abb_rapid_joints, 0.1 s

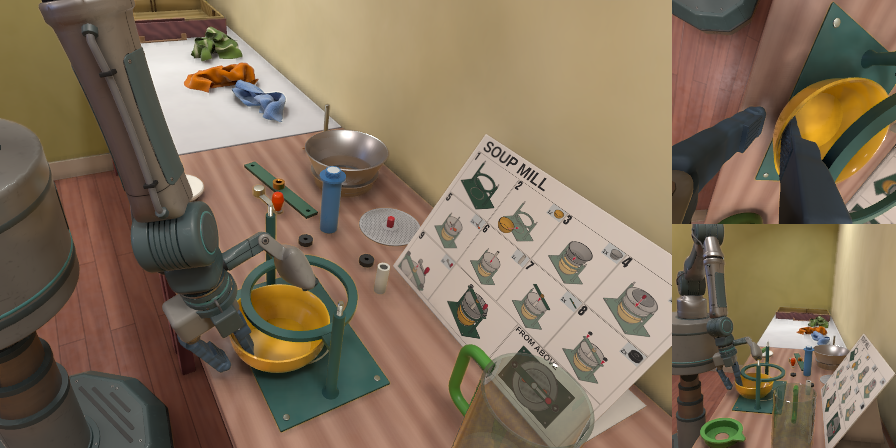R joints 79 50 114 64 16 -33, 187 -491 820, 27 -9 -96, 91 -29 28, 24. Torso joints 256. Camera -125 -855 1413, 66 45 -60, 61 -79 8
MoveAbsJ [79.1,50.4,114.2,63.9,16.1,-33.3], vmax, fine, tool0;
g_MoveTo 24.4;
Set_torso [256.0];

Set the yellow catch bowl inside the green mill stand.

MoveAbsJ [79.2,49.9,114.5,63.1,16.2,-32.6], vmax, fine, tool0;
